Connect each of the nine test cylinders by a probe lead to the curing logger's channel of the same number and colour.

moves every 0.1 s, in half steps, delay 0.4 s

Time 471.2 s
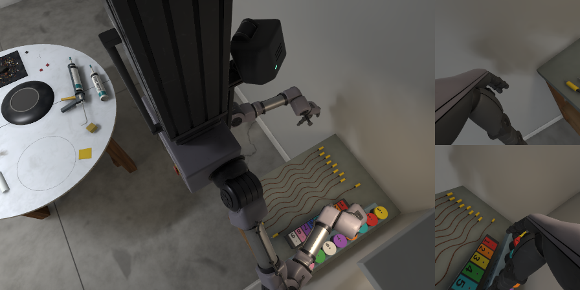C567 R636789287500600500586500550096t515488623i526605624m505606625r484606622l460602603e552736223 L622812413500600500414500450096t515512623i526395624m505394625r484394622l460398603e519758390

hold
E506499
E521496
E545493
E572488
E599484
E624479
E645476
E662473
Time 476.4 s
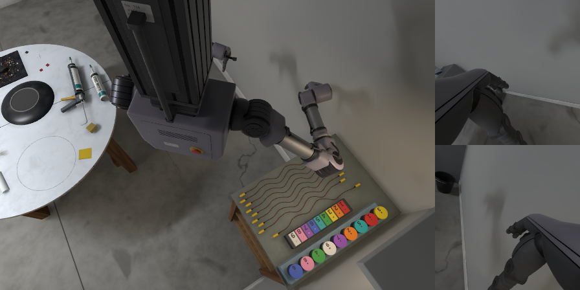C567 R606789447500600500513500599096t515488623i526605624m505606625r484606622l460602603e605736341 L497812513500600500487500401096t515512623i526395624m505394625r484394622l460398603e452758417

B508513582
B508512578
B507511577
B507511574
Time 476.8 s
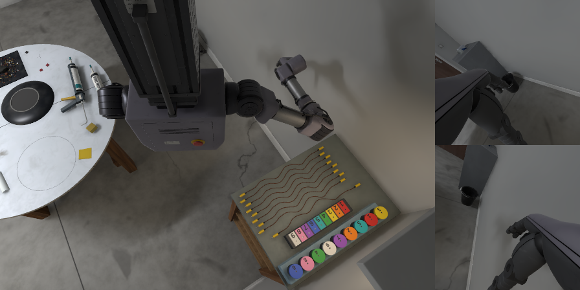C567 R573789481500600500488500599096t515488623i526605624m505606625r484606622l460602603e599736378 L451812517500600500512500401096t515512623i526395624m505394625r484394622l460398603e432758413

B507510568
B506510564
B506509562
B506508556
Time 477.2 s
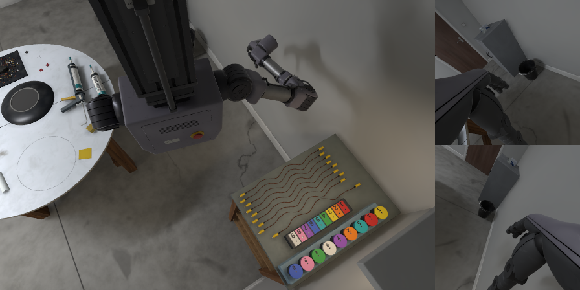C567 R537789503500600500465500594096t515488623i526605624m505606625r484606622l460602603e585736409 L410812511500600500535500406096t515512623i526395624m505394625r484394622l460398603e415758405

B505507550
B504507546
B504506540
B504505534
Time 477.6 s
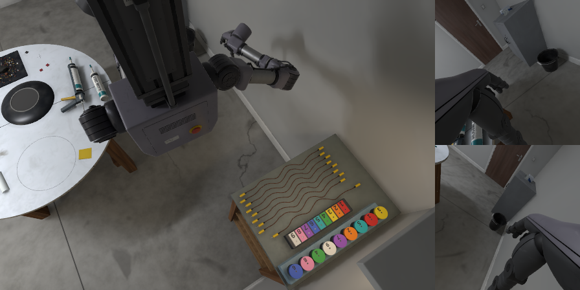C567 R509790514500600500451500587096t515488623i526605624m505606625r484606622l460602603e570736431 L383812501500600500549500413096t515512623i526395624m505394625r484394622l460398603e403758397

B503504528
B502503521
B501502515
B501501508
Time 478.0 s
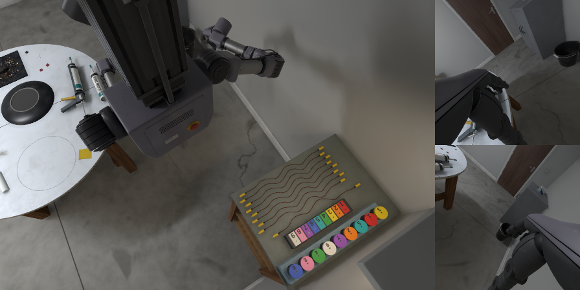C567 R486790519500600500440500580096t515488623i526605624m505606625r484606622l460602603e558736444 L362812490500600500560500420096t515512623i526395624m505394625r484394622l460398603e396758390

hold
hold
hold
hold
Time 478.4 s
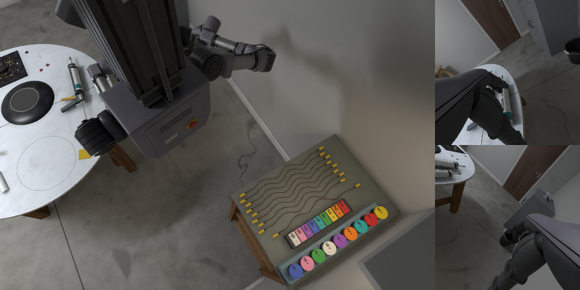C567 R475789520500600500435500576096t515488623i526605624m505606625r484606622l460602603e553736448 L353812484500600500565500424096t515512623i526395624m505394625r484394622l460398603e394758387

hold
hold
Lm500513500r500505501
Lm500539491r502528499l503515506
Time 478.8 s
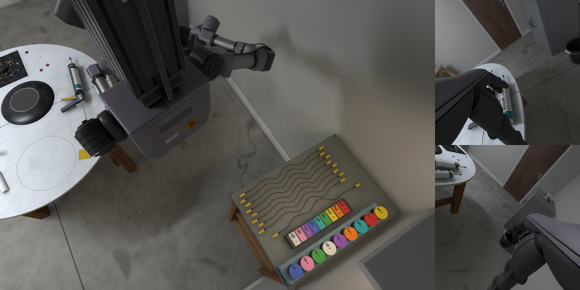C567 R475789521500600500435500576096t515488623i526605624m505606625r484606622l460602603e553736448 L353812484500600500565500424096t515512623i526395624m505394625r484394622l460398603e394758387

Lm500557468r505560477l510546501
Li500501500m500548453r504559452l513563477
Lm500525459r502536451l509548453
Lr500509466l504521458
Lm500501492r500501487
Lr500500494l500500494
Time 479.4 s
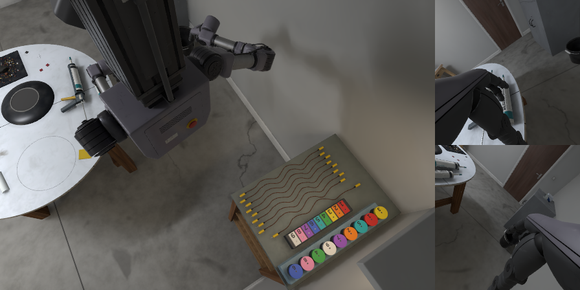C567 R475789521500600500435500576096t515488623i526605624m505606625r484606622l460602603e553736448 L353812484500600500565500424078t515512623i526395624m505443607r488439613l467428609e394758387

Lm500500499l500499496
Rm500487500r500495501
Rm500461491r502472499l503485506
Rm500443468r505440477l510454501
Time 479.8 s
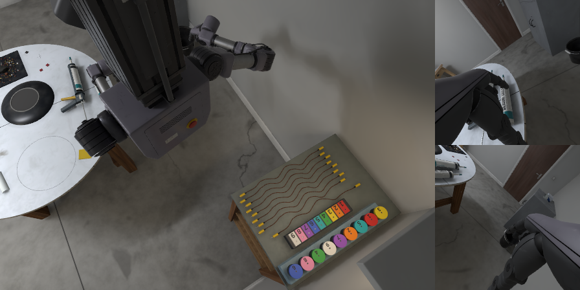C567 R475789521500600500435500576096t515488623i526605624m505606625r484606622l460602603e553736448 L353812484500600500565500424071t515512623i526396624m505457575r489460568l473464563e394758387

Ri500499500m500452453r504441451l513437477
Rm500475459r502465451l509452453
Rr500491466l504479458
Rm500499492
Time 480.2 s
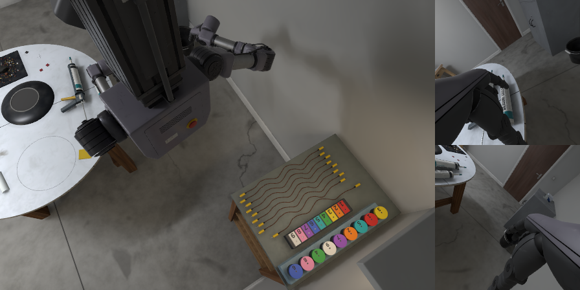C567 R475789521500600500435500576090t515488623i526605624m505580622r485589623l462594607e553736448 L353812484500600500565500424071t515512623i526396624m505457574r489460566l473463560e394758387

Rr500499494l500500494
R487496500t500502501i499493501m500500499l500501496
R455486501t500506501i499490501
R425474500502500501500t500509501i499488501
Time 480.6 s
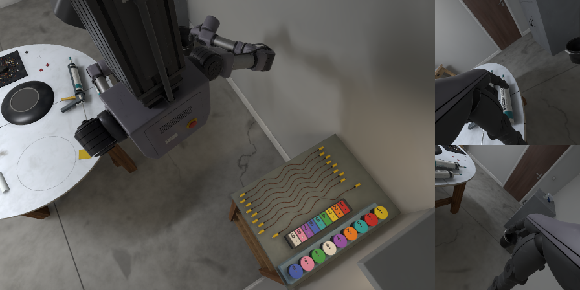C567 R475789520500600500435500576071t515488623i526604624m505544575r489540569l473536564e553736448 L353812484500600500565500424071t515512623i526396624m505457574r489460566l473463560e394758387

R404468502t500511501i499491498
R400466502t500511501i499495500
R400466502500500500500i500496498
R398466501t500504497
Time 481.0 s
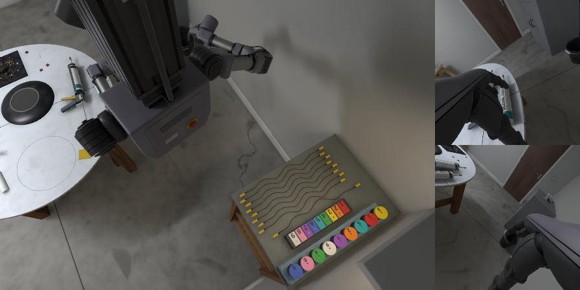C567 R466787521500600500435499576062t515492624i525595626m505544574r489540566l473537560e542749447 L353812484500600500565500424071t515512623i526396624m505457574r489460566l473463560e394758387

R397466503t500504500i499490498
R400468502t500498500i500500499
R400468502t500500498
R397466503t500500497
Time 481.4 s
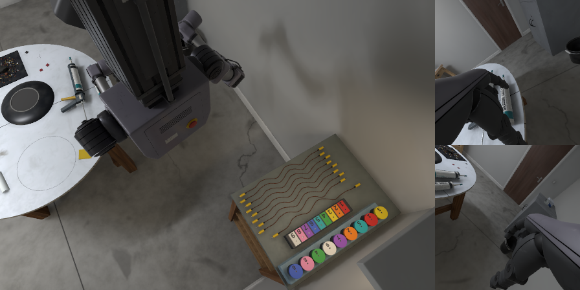C567 R448780521499600501435499576048t515503625i524588624m505544574r489540566l473537560e507766446 L353812484500600500565500424071t515512623i526396624m505457574r489460566l473463560e394758387

R397466503498500499500t500502497
R406470503
R418472502501500498500
R443480500
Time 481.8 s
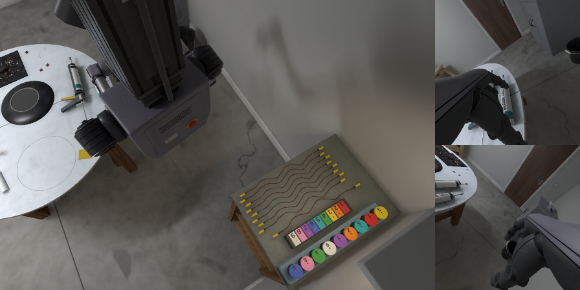C567 R423772522499600500435499576045t515505623i524587623m505544574r489540566l473537560e475766445 L353812484500600500565500424071t515512623i526396624m505457574r489460566l473463560e394758387

R471492500
hold
R500500500
hold
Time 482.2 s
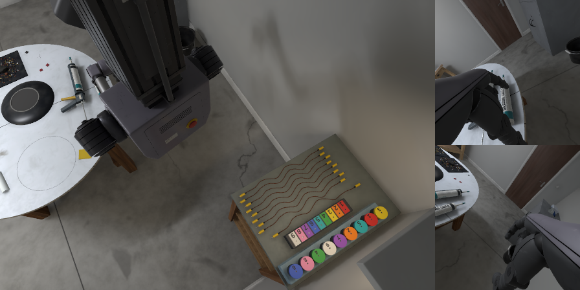C567 R407767522500600500435500576045t515506621i524587623m505544574r489540566l473537560e456759445 L353812484500600500565500424071t515512623i526396624m505457574r489460566l473463560e394758387

hold
L496500500501498503500
L486502498504494506500
L475502497507490510500
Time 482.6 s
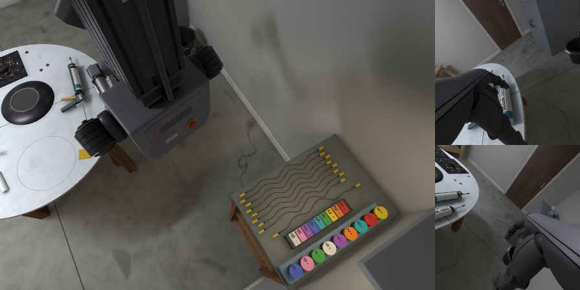C567 R405766522500600500435500576045t515506621i524587623m505544574r489540566l473537560e455759444 L353812484500600500565500424071t515512623i526396624m505457574r489460566l473463560e394758387

L462502496509486513500
L452498495513482519500
L442496493520480524500
L436492490524480529500
L434486489527482532500
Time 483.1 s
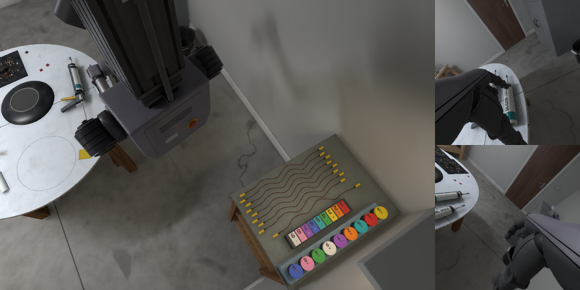C567 R405766522500600500435500576045t515506621i524587623m505544574r489540566l473537560e455759444 L348812483494600504569507428071t515512623i526396624m505457574r489460566l473463560e394759386

L436478490531486534500
L439470489532490535500
L448464489536498537500
L459456494538508537500
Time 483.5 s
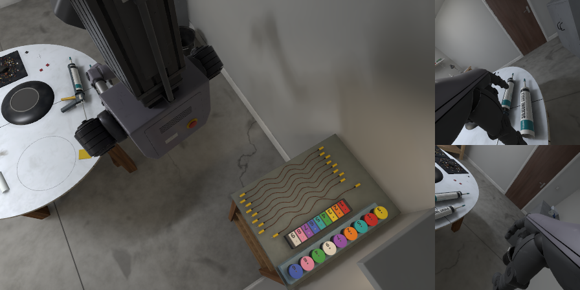C567 R405766522500600500435500576045t515506621i524587623m505544574r489540566l473537560e455759444 L334810482472594518575533442071t515512623i526396624m505457574r489460566l473463560e395762382

L473450501537518535500
L485436508536528532500
L498420519535540529500
L511408529530552525500e488502492
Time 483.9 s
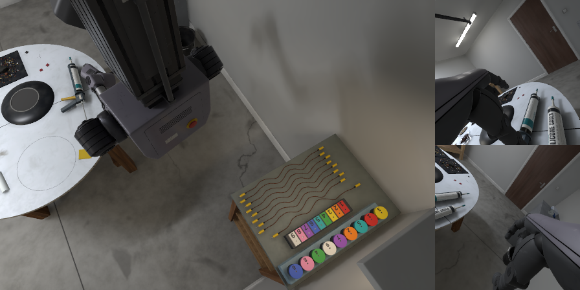C567 R405766522500600500435500576045t515506621i524587623m505544574r489540566l473537560e455759444 L322802481450577540563564456071t515512623i526396624m505457574r489460566l473463560e396765377

L521404530519558520500
L530412525508564512500
L530434512491560505500
L520462494474552499500
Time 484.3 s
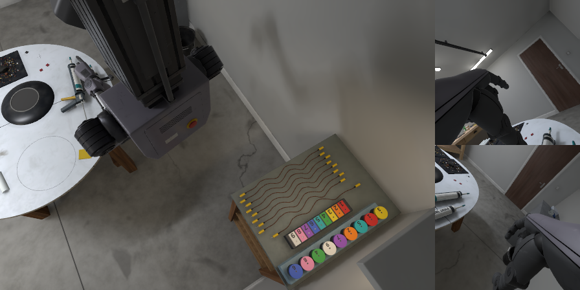C567 R405766522500600500435500576045t515506621i524587623m505544574r489540566l473537560e455759444 L320788485449555566539583461071t515512623i526396624m505457574r489460566l473463560e394767374

L513484477462542491500
L498498462451528486500
L483508446444512483500
L468508432440498481500
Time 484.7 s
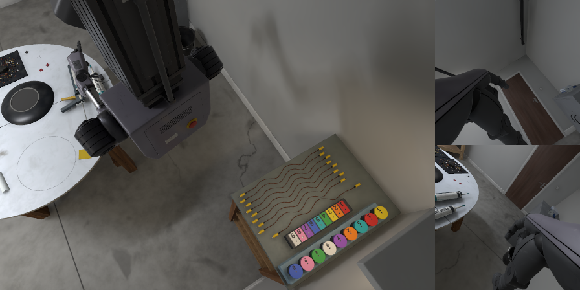C567 R405766522500600500435500576045t515506621i524587623m505544574r489540566l473537560e455759444 L328772490479552583513585450071t515512623i526396624m505457574r489460566l473463560e389765375

L459506422441484479500
L451498416444474483500
L448494412450466488500
L448486412456462491500
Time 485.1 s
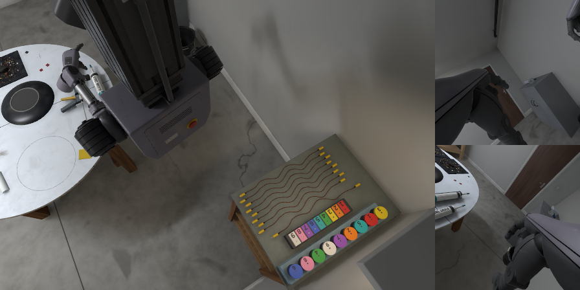C567 R405766522500600500435500576045t515506621i524587623m505544574r489540566l473537560e455759444 L327773480499579561511561421071t515512623i526396624m505457574r489460566l473463560e384763376

L455482417461462493500
L460478424469464495500
L469480433475468497500
L476480443479472497500
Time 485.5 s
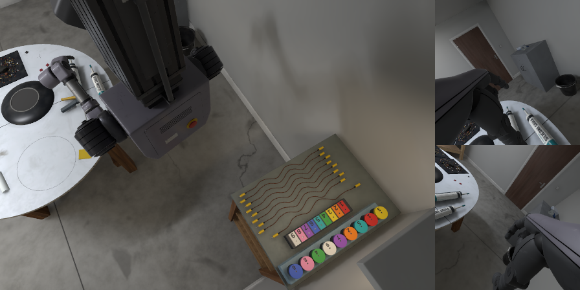C567 R405766522500600500435500576045t515506621i524587623m505544574r489540566l473537560e455759444 L317773460500596527534525409071t515512623i526396624m505457574r489460566l473463560e379761376

L484484459485478500500
L489490475491484500500
L495496487496492500500
hold
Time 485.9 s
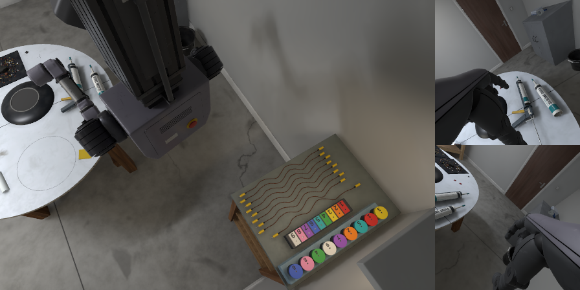C567 R405766522500600500435500576045t515506621i524587623m505544574r489540566l473537560e455759444 L309768443500600506557505418071t515512623i526396624m505457574r489460566l473463560e376760376

hold
hold
hold
hold
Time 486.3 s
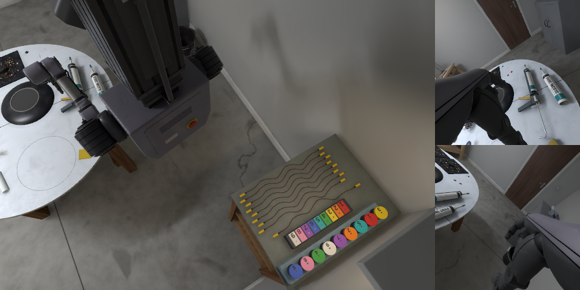C567 R405766522500600500435500576045t515506621i524587623m505544574r489540566l473537560e455759444 L307766438500600500565500424071t515512623i526396624m505457574r489460566l473463560e375759376

B500499503
B500497508
B500494515
B499492523
B499489530
B499487538
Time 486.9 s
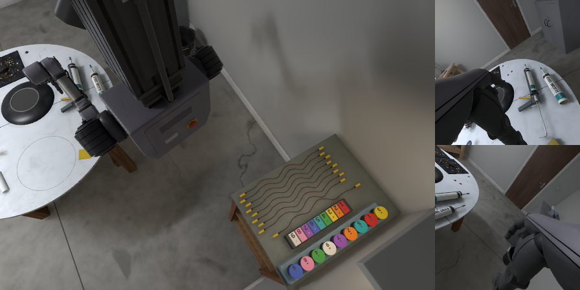C567 R404766522500600500435500576045t515506621i524587623m505544574r489540566l473537560e455759445 L306766437500600500565500424071t515512623i526396624m505457574r489460566l473463560e375759376

B500484543
B500482549
B500480555
B499478562
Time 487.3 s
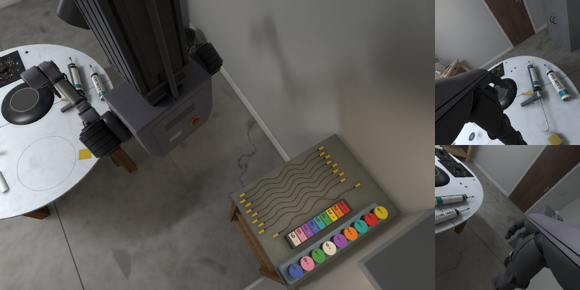C567 R396766520500600500429500571045t515506621i524587623m505544574r489540566l473537560e451759447 L304766429500600500571500429071t515512623i526396624m505457574r489460566l473463560e378759371

B499477567
B500475569
B500473575
B500472579
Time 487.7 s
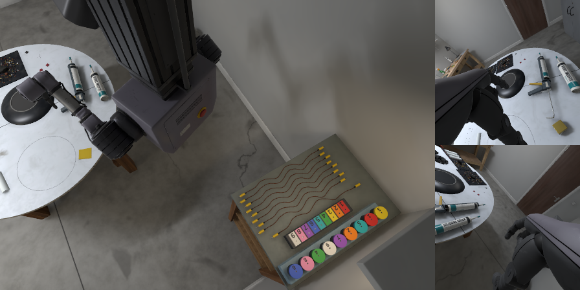C567 R376766513500600500418500557045t515506621i524587623m505544574r489540566l473537560e444759451 L302766407500600500582501443071t515512623i526396624m505457574r489460566l473463560e384759364

B500471581
B500470583
B500469585
B500470585
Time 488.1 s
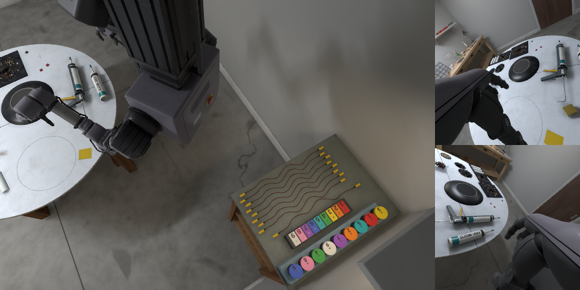C567 R356766502500600500409500541045t515506621i524587623m505544574r489540566l473537560e433759453 L303766384500600501591501459071t515512623i526396624m505457574r489460566l473463560e393759356

B500469588
B500469586
B500469586
B500470584
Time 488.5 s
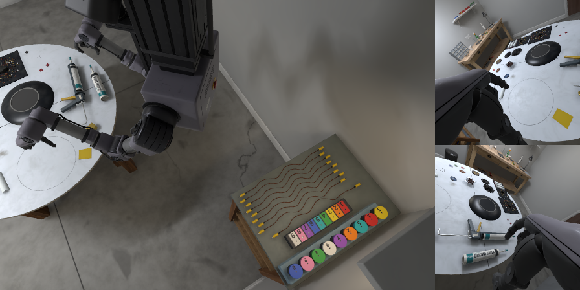C567 R334766481500600500402500518045t515506621i524587623m505544574r489540566l473537560e421759453 L312766354500600500598501482071t515512623i526396624m505457574r489460566l473463560e406759349

B500471582
B500471580
B500473576
B500475571
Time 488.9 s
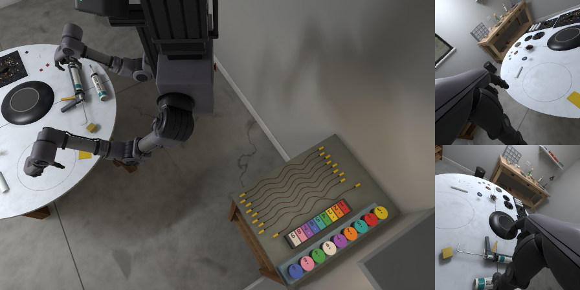C567 R318766456500600501400500492045t515506621i524587623m505544574r489540566l473537560e408759450 L328766327499600500600501508071t515512623i526396624m505457574r489460566l473463560e420759345

B500476567
B500477563
B499479557
B499482552
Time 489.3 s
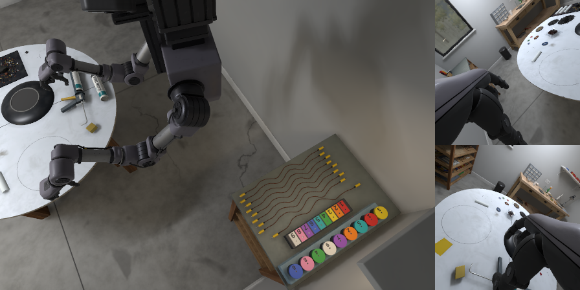C567 R308766429500600501405500469045t515506621i524587623m505544574r489540566l473537560e398759445 L348767306499600500595501531071t515512623i526396624m505457574r489460566l473463560e434759346

B500484546
B500486540
B499488533
B499491526
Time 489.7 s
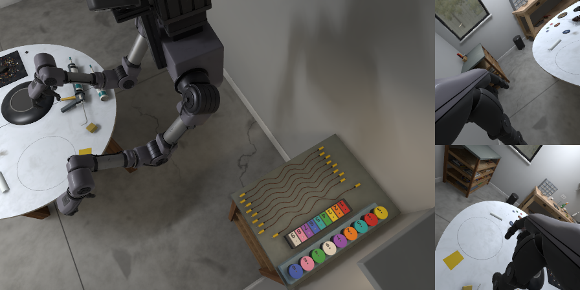C567 R306766405500600501413500451045t515506621i524587623m505544574r489540566l473537560e391759440 L369766293499600500587501549071t515512623i526396624m505457574r489460566l473463560e444759348

B500493519
B500496512
B500498505
B498500504
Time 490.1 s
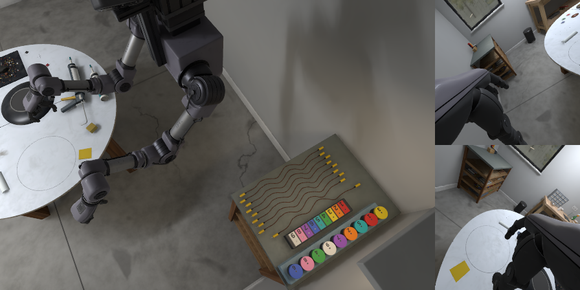C567 R306766394500600500418500443045t515506621i524587623m505544574r489540566l473537560e388759436 L380766288499600500582501557071t515512623i526396624m505457574r489460566l473463560e449759350

B496500509
B494500517
B491500525
B489500531
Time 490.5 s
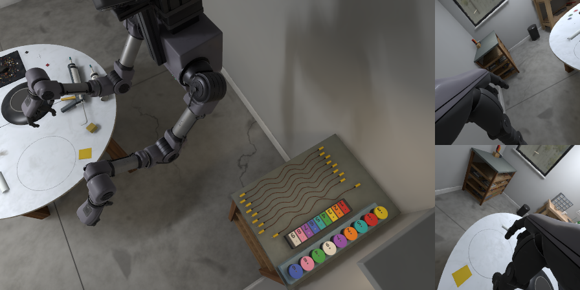C567 R307766390500600500420500440045t515506621i524587623m505544574r489540566l473537560e387759435 L384766286500600500580500560071t515512623i526396624m505457574r489460566l473463560e451759350

B486499538
B484499545
B481499552
B479499557
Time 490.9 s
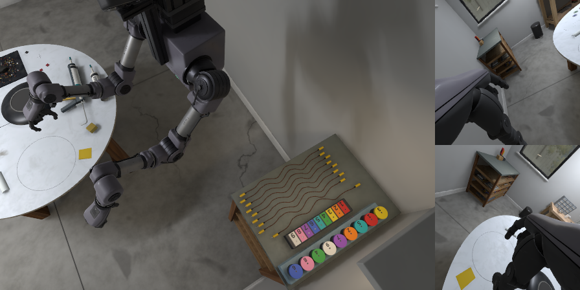C567 R311766382500600500423500436045t515506621i524587623m505544574r489540566l473537560e390759431 L394766283500600500577500564071t515512623i526396624m505457574r489460566l473463560e459759351

B477499562
B476499567
B474499572
B473498575
